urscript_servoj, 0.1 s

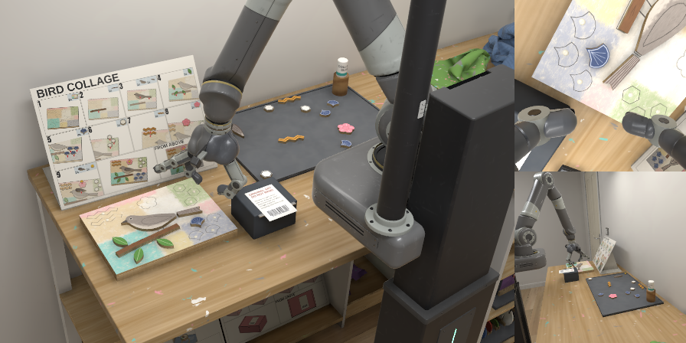R joints -32 25 7 131 -19 19 19, 403 257 100, 11 6 -99, 89 44 13, 43, tips 0 -35 157, 30 124 158, 0 32 160, -30 116 164. Torso joints 849. Base. Camera -720 960 1136, 64 -48 -60, -58 -81 3
servoj([-0.5507, 0.4403, 0.1152, 2.2906, -0.3307, 0.3401, 0.3392])
rq_move(183)
set_thumb([0.000, -0.035, 0.157])
set_index([0.030, 0.124, 0.158])
set_middle([0.000, 0.032, 0.160])
set_ring([-0.030, 0.116, 0.164])
set_torso([0.849])
set_base([0.000, 0.000, 0.0000])

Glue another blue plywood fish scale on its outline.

servoj([-0.4546, 0.4101, 0.0606, 2.3210, -0.2763, 0.3457, 0.3707])
rq_move(184)
set_thumb([0.000, -0.034, 0.158])
set_middle([0.000, 0.031, 0.160])
set_ring([-0.030, 0.121, 0.160])
set_base([0.000, 0.000, -0.0002])
